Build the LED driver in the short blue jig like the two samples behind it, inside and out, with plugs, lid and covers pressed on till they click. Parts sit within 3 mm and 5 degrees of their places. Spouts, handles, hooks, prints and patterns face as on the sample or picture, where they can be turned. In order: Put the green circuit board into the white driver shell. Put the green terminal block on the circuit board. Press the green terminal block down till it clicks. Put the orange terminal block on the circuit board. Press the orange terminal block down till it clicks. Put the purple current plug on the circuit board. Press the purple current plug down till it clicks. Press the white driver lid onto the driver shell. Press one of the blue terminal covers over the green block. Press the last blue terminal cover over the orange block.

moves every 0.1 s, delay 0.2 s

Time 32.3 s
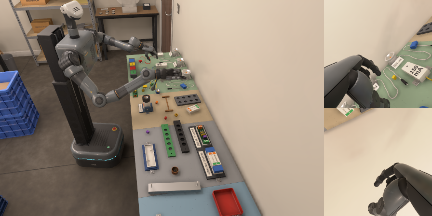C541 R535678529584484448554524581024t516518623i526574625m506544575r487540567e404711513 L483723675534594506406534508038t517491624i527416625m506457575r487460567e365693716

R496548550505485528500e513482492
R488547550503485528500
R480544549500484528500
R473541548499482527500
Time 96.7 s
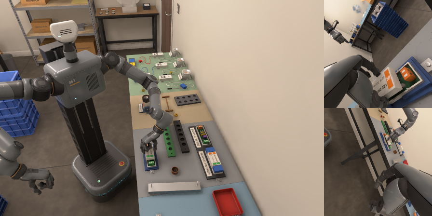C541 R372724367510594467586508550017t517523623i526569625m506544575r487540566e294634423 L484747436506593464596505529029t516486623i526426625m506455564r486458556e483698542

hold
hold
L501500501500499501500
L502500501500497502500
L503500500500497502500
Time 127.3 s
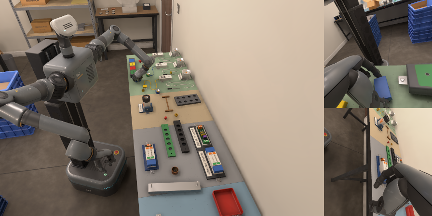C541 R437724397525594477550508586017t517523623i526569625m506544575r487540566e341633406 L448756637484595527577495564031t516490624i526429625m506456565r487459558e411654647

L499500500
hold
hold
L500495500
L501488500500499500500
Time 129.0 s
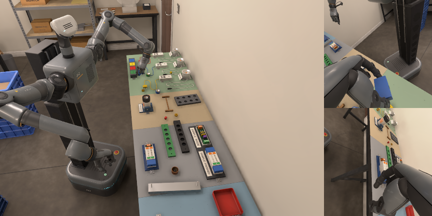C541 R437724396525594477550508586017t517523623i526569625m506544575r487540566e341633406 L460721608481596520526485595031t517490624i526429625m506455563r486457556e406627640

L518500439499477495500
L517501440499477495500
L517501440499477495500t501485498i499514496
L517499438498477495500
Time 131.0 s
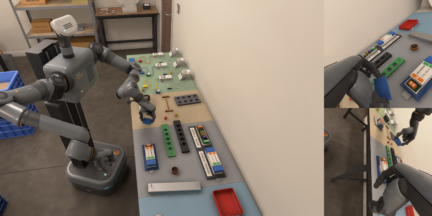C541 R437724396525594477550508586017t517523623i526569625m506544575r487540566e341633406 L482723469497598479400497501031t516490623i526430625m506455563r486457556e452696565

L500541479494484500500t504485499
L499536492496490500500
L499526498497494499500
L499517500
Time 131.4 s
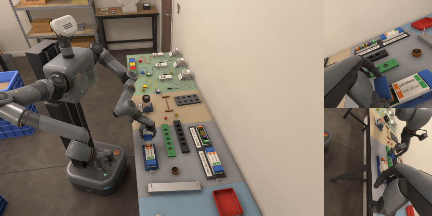C541 R437724396525594477550508586017t517523623i526569625m506544575r487540566e341634406 L483739455503596471404495474031t517490623i526430625m506455563r486457556e445701553

L499508500499499500500t501485499
hold
hold
hold
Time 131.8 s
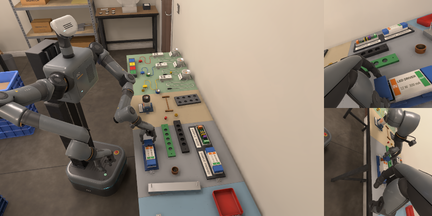C541 R437724396525594477550508586017t517523623i526569625m506544575r487540566e341633406 L483745454505595468405495470031t517490623i526430625m506455563r486457556e443703552

L500500500501500500500
L501501499503500500500
L502502498503500500500
L501503499
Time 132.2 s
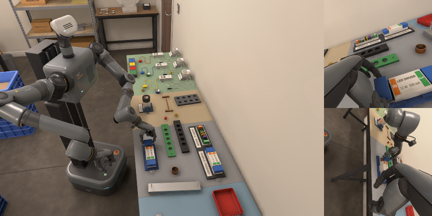C541 R437724397525594477550508586017t517523623i526569625m506544575r487540566e341633406 L483745454505595469405495470031t517490623i526430625m506455563r486457556e443702552

L500504500
L500505500
L500505500
L500505500
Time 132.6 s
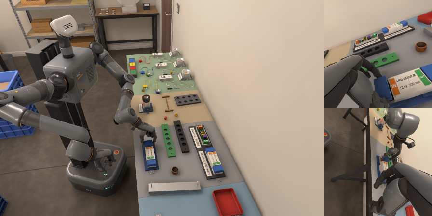C541 R437724396525594477550508586017t517523623i526569625m506544575r487540566e341633406 L483747454505596472405496470031t517490623i526430625m506455563r486457556e442702550

L500505500
L500505500
L500505501
L500505501
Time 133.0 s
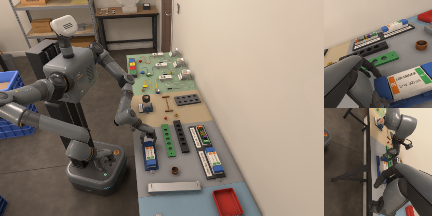C541 R437724396525594477550508586017t517523623i526569625m506544575r487540566e341633406 L483749454505596472405496470031t517490623i526430625m506455563r486457556e442703550

hold
L500502500
hold
hold
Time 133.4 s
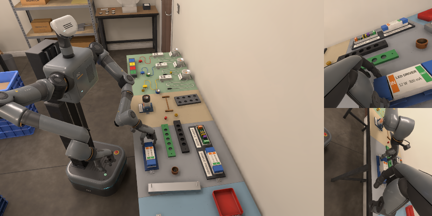C541 R437724396525594477550508586017t517523623i526569625m506544575r487540566e341633406 L483751454505596471405496470031t517490623i526430625m506455563r486457556e441703550

L500501500500499500500t503481498i499517495m500500501r500500501
L500502500500498500500t504469495i498527490r500501501
L499503501500497500500t504461491i497534485
L500505501500497500500t505461491i497534485
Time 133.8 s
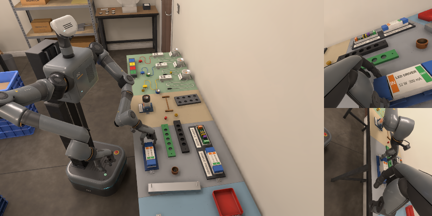C541 R437724397525594477550508586017t517523623i526569625m506544575r487540566e341633406 L483751454505596471405496469031t517490623i526430625m506455564r486457556e441703550

L500508500t505461491i497535485
L500510501m500500499r500499499e500499499
L500512501501500501500
L501513501
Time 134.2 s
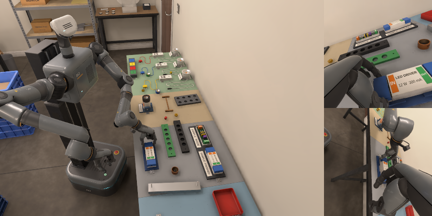C541 R436724397525594477550508586017t517523623i526569625m506544575r487540566e341633406 L483752454506595471406496466030t516489623i526430625m506455564r486458557e441703549

L501515501t504462491
L500518501
L501520501
L501522501
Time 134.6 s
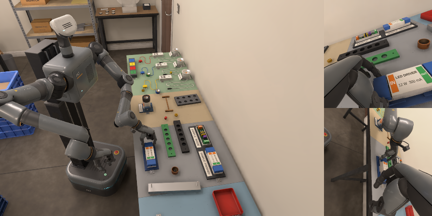C541 R436724397525594477550508586017t517523623i526569625m506544575r487540566e341633406 L483752454506595470406495467030t516489623i526430625m506455563r486457556e441703549

L501502500501500501500
hold
hold
L500503500
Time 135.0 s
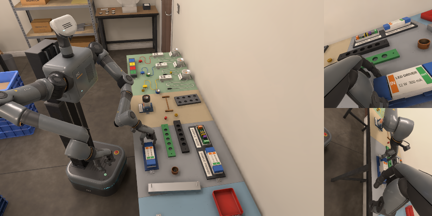C541 R437724396525594477550508586017t517523623i526569625m506544575r487540566e341633406 L484752454505595470406495466030t514489623i526431625m506455563r486457556e441703549

hold
hold
L500503501502500500500t503478497i498520494
L499502501t501498500i500502500
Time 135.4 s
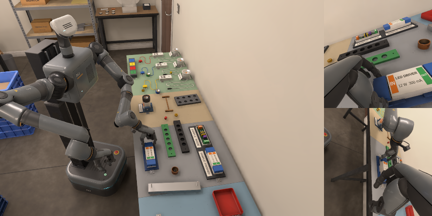C541 R436724397525594477550508586017t517523623i526569625m506544575r487540566e341633406 L483752454506595470406495466030t514489623i526431625m506455563r486457556e441703549

Lt500501500i500499500
L500501500t500501500i500499500
L500499500t500502500i500499500
L500496500t500502500i500498500
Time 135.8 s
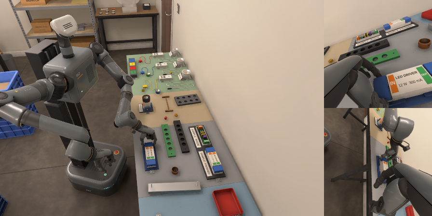C541 R437724396525594477550508586017t517523623i526569625m506544575r487540566e341633406 L483752454506596472406496466033t514491623i526428625m506455563r486457556e441703549

L500491500t501505500i501490500m500501504r500501503
L499485502t502508500i502485500m500500506r500501505
L497476510499500499500t502509500i502484500m500500506r500501505
L495468521498500497500t501505500m500500506r500501505e510501524
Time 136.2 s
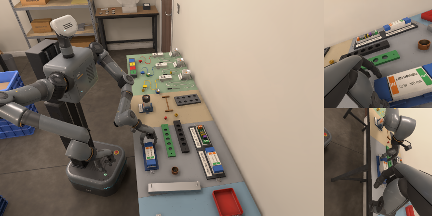C541 R437724396525594477550508586017t517523623i526569625m506544575r487540566e341633406 L483748454506596472406496466043t515496623i527418625m506456567r487458559e441702549

R500500501 L491466536498500496500t501501500m500500505r500501505e511505537
L488468547498499496500m500501504r500501504e508508545
L488474547499499497500r500501503e504507542
L489480541501500498500t500499500e502504534
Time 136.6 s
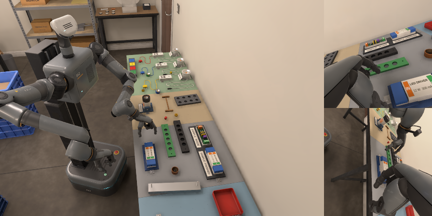C541 R437724396525594477550508586017t517523623i526569625m506544575r487540566e341633406 L480734468511594469406499466052t517501623i528409625m506456573r487459565e445705564

L492488528m500500501e501502523
L496493517
L498497508501499500500
hold
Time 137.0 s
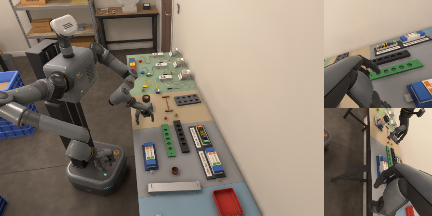C541 R437724397525594477550508586017t517523623i526569625m506544575r487540566e341633406 L476728482513594469406501466051t517500623i528409625m506457575r487460567e446706576

hold
hold
hold
hold
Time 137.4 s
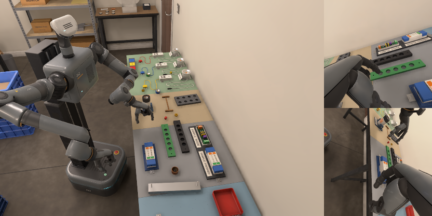C541 R437724396525594477550508586017t517523623i526569625m506544575r487540566e341633406 L476727482513594470406502465051t517500623i528409625m506456575r487460567e446706576

hold
hold
hold
hold
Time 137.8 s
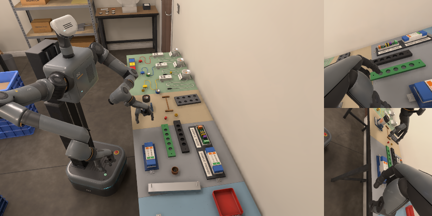C541 R437724396525594477550508586017t517523623i526569625m506544575r487540566e341633406 L476727482513594470406502465051t517500623i528409625m506456575r487460567e446706576

hold
hold
hold
hold
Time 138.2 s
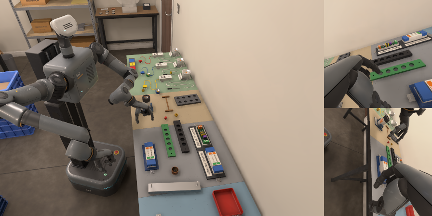C541 R437724396525594477550508586017t517523623i526569625m506544575r487540566e341633406 L476727482513594470406502465051t517500623i528409625m506456575r487460567e446706576

done
